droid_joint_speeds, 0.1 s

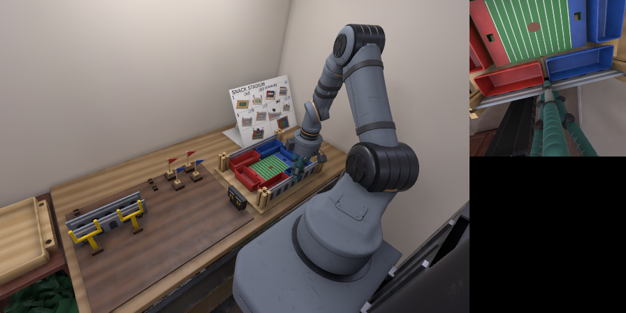R joints 81 -50 45 121 -3 16 -67, 355 -321 78, 1 0 -100, 51 -86 0, 12. Torso joints 914. Base. Camera -5 326 719, 59 -51 -63, -61 -79 6

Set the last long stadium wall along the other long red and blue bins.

[0.02, -0.01, 0.01, 0.00, 0.06, -0.02, -0.07, 0.79, -0.001, 0.000, 0.000, 0.00]
